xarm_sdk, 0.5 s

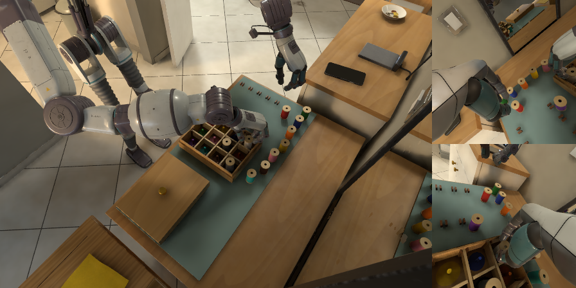R 791 4 78, -1 1 -100, 71 70 -1, 23, tips 22 36 154, 30 79 155, 6 80 155. L 796 215 184, -1 0 -100, -99 17 1, 13, tips 21 -42 153, 30 -74 154, 6 -75 154. Camera 1025 -485 899, -32 41 -85, 79 61 -1
right.set_servo_cartesian([790.5, 3.6, 78.2, -179.6, -0.8, 134.5])
right.set_gripper_position(164)
right.move_thumb(22.0, 36.1, 153.7)
right.move_index(29.5, 79.2, 155.1)
right.move_middle(6.0, 79.8, 154.8)
left.set_servo_cartesian([796.0, 215.4, 183.9, 179.6, -0.2, -99.7])
left.set_gripper_position(89)
left.move_thumb(21.3, -41.5, 153.1)
left.move_index(29.6, -74.3, 154.5)
left.move_middle(6.2, -74.6, 154.1)

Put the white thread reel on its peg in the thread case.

right.set_servo_cartesian([790.3, 3.7, 80.0, -179.6, -0.8, 134.5])
right.set_gripper_position(178)
right.move_thumb(21.9, 35.7, 152.8)
right.move_index(29.6, 80.7, 155.5)
right.move_middle(5.9, 81.3, 155.2)
left.set_servo_cartesian([795.8, 215.5, 183.6, 179.6, -0.2, -99.7])
left.set_gripper_position(88)
left.move_thumb(21.1, -41.4, 153.1)
left.move_index(29.4, -73.6, 154.5)
left.move_middle(6.2, -74.7, 154.1)
